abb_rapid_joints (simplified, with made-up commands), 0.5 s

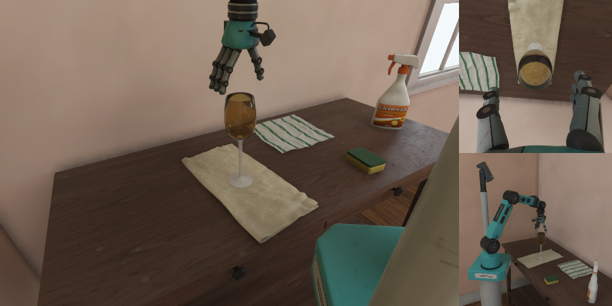R joints -43 25 90 0 60 -90, 387 347 291, 6 6 -100, -69 73 0, 106, tips 0 -64 121, 19 63 123, 0 63 123, -19 62 123. Camera -189 307 452, 85 10 -52, 10 -99 -3
MoveAbsJ [-43.4,24.9,90.3,0.2,60.0,-90.2], v10, fine, tool0;
g_MoveTo 105.9;
Set_thumb [0.0,-64.2,121.5];
Set_index [19.3,62.8,123.0];
Set_middle [0.0,62.7,122.6];
Set_ring [-19.3,62.5,122.9];

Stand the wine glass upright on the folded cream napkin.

MoveAbsJ [-37.6,21.1,83.1,-1.2,71.1,-94.7], v200, fine, tool0;
Set_thumb [0.0,-63.9,121.6];
Set_index [19.3,62.6,123.1];
Set_middle [0.0,62.5,122.7];
Set_ring [-19.3,62.3,123.0];
